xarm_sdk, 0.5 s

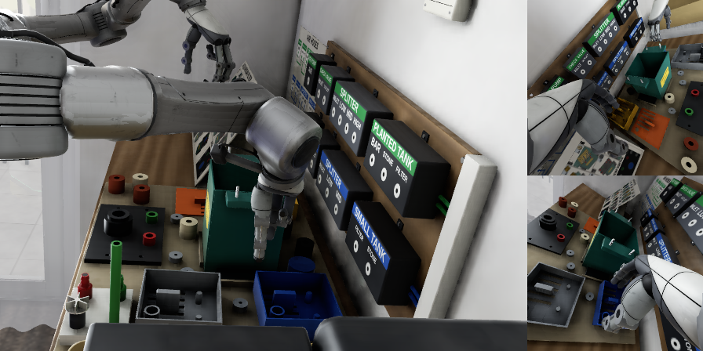R 671 -218 182, -4 -9 -100, 30 95 -10, 67, tips 11 6 134, 26 89 136, 6 89 135, -11 44 71. L 576 265 324, -6 4 -100, -84 53 7, 67, tips 11 -6 134, 26 -89 136, 6 -90 135, -11 -43 71. Base. Camera 517 -941 623, 18 90 -40, 98 -13 14
right.set_servo_cartesian([671.4, -217.6, 182.3, -174.5, -0.5, 162.6])
right.set_gripper_position(546)
right.move_thumb(11.3, 6.3, 134.0)
right.move_index(25.7, 88.9, 135.6)
right.move_middle(6.4, 89.3, 135.3)
right.move_ring(-11.2, 43.9, 71.2)
left.set_servo_cartesian([576.1, 265.4, 324.2, 175.8, 0.2, -122.3])
left.set_gripper_position(549)
left.move_thumb(11.3, -6.4, 134.0)
left.move_index(25.7, -89.1, 135.6)
left.move_middle(6.5, -90.0, 135.3)
left.move_ring(-11.1, -43.0, 71.1)
base.move(0.0, 0.0, 0.0)

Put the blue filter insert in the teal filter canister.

right.set_servo_cartesian([726.7, -192.8, 84.5, -174.9, -0.2, 180.4])
right.set_gripper_position(277)
right.move_thumb(14.9, 26.0, 133.9)
right.move_index(25.7, 74.3, 135.6)
right.move_middle(6.4, 75.6, 135.3)
right.move_ring(-11.2, 43.9, 71.1)
left.set_servo_cartesian([571.6, 272.8, 315.0, 174.9, -0.3, -124.5])
left.set_gripper_position(435)
left.move_thumb(12.9, -14.9, 133.9)
left.move_index(25.7, -84.2, 135.5)
left.move_middle(6.4, -84.4, 135.2)
left.move_ring(-11.1, -44.0, 70.6)
